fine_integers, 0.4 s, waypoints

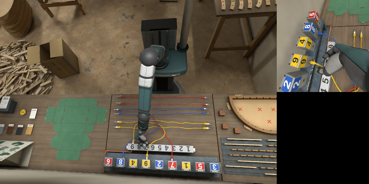R 664 -93 198, 72 44 -53, 1 -78 -63, 12, tips 15 27 124, 15 66 126, 7 44 74. Base. Camera 755 30 1388, -37 -14 -92, -5 99 -14
66432,-9270,19755,-22895,3386,-9804,1232,1528,2749,12407,1539,6607,12567,669,4353,7433,0,0,0

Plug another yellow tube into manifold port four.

57060,1894,19680,-23714,-2154,-8667,1239,1524,2760,12407,1551,6673,12516,666,4360,7450,7,0,5
